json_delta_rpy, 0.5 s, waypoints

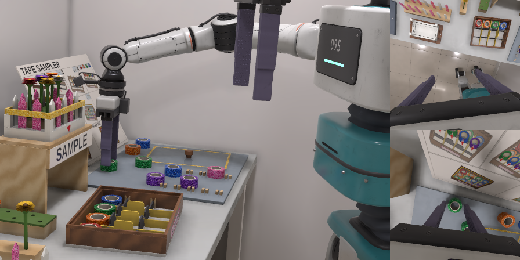R 546 -463 39, 1 0 -100, -23 -97 0, 57. L 345 187 336, 0 0 -100, 0 -100 0, 128. Camera 557 1064 458, -15 -97 -21, -99 14 6

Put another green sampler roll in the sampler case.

{"right": {"position": {"x": -0.1, "y": 0.0, "z": -0.4}, "rotation": {"roll": 0.0, "pitch": -0.1, "yaw": 0.0}, "grip": 0.29}, "left": {"position": {"x": 0.0, "y": 0.1, "z": 0.0}}}
